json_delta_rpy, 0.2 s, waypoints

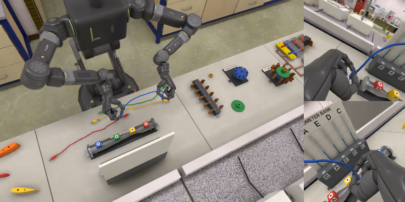R 553 -99 143, 73 50 -47, 56 -83 0, 2, tips 17 34 106, 18 59 108, 6 45 62, -10 43 56, -22 42 51. L 553 127 143, 49 -72 -50, -83 -56 0, 3, tips 17 -34 106, 18 -59 108, 6 -45 62, -10 -43 55, -22 -42 51. Base. Camera 1020 -264 1120, -42 30 -86, 47 88 7

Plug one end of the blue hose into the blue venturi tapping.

{"right": {"position": {"x": -0.3, "y": 0.5, "z": 0.2}, "grip": 0.00, "thumb": {"thumb_x": 0.7, "thumb_y": 7.0, "thumb_z": -3.7}, "index": {"index_x": 1.0, "index_y": -6.0, "index_z": -2.9}, "middle": {"middle_x": 0.0, "middle_y": -0.8, "middle_z": 0.6}, "ring": {"ring_x": -0.1, "ring_y": 0.3, "ring_z": -0.1}, "little": {"little_x": 0.7, "little_y": -0.9, "little_z": 0.7}}, "left": {"position": {"x": -0.3, "y": 0.6, "z": 0.1}, "rotation": {"roll": 0.0, "pitch": 0.0, "yaw": 0.1}, "grip": 0.00, "thumb": {"thumb_x": 1.0, "thumb_y": -7.6, "thumb_z": -4.5}, "index": {"index_x": 1.5, "index_y": 5.8, "index_z": -2.8}, "middle": {"middle_x": 0.0, "middle_y": 0.8, "middle_z": 0.5}, "ring": {"ring_x": 0.1, "ring_y": 0.3, "ring_z": 0.0}, "little": {"little_x": 0.7, "little_y": 0.7, "little_z": 0.6}}, "base": {"forward": -10.1, "left": -57.4, "turn_left": 0.5}}
